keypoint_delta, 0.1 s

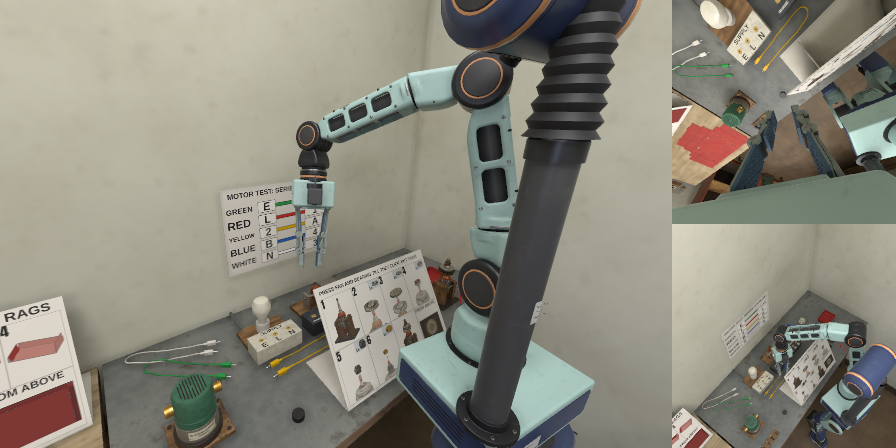R -57 318 650, -3 97 -25, 98 8 18, 29. Base. Camera 671, 1 34 94, 100 -2 0

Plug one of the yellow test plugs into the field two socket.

R500504503498499499498500497
